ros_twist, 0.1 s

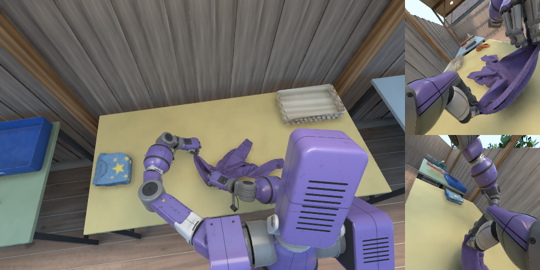R 341 199 921, 22 27 -94, 60 72 35, 0, tips 14 40 124, 22 50 126, 2 49 125, -12 47 121. L 534 253 883, 2 -17 -99, -14 98 -17, 0, tips 15 -32 123, 21 -46 124, 5 -44 124, -13 -47 122. Base. Camera 37 216 1943, 49 0 -87, -11 -99 -6

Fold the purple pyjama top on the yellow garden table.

right_twist: {linear: {x: 0.042, y: -0.095, z: 0.091}, angular: {x: 0.06, y: -0.07, z: 0.00}}
right_gripper: {position: 0.000}
right_thumb: {thumb_x: 0.000, thumb_y: 0.000, thumb_z: 0.000}
right_index: {index_x: 0.000, index_y: 0.000, index_z: 0.000}
right_middle: {middle_x: 0.000, middle_y: 0.000, middle_z: 0.000}
right_ring: {ring_x: 0.000, ring_y: 0.000, ring_z: 0.000}
left_twist: {linear: {x: 0.020, y: -0.026, z: 0.121}, angular: {x: -0.19, y: -0.05, z: 0.09}}
left_gripper: {position: 0.000}
left_thumb: {thumb_x: 0.000, thumb_y: 0.000, thumb_z: 0.000}
left_index: {index_x: 0.000, index_y: 0.000, index_z: 0.000}
left_middle: {middle_x: 0.000, middle_y: 0.000, middle_z: 0.000}
left_ring: {ring_x: 0.000, ring_y: 0.000, ring_z: 0.000}
cmd_vel: {linear: {x: 0.000, y: 0.000}, angular: {z: 0.00}}
